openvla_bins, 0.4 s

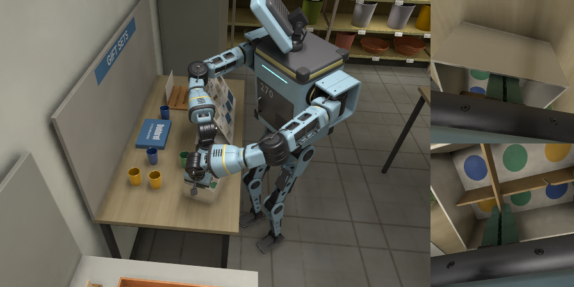R -41 99 1491, -2 74 67, -34 62 -70, 2. L -65 194 1423, 7 56 83, -94 -24 24, 2. Base. Camera 1162, 2 -74 -67

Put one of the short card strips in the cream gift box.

128 132 132 128 128 128 0 128 128 128 128 128 128 55 128 128 128
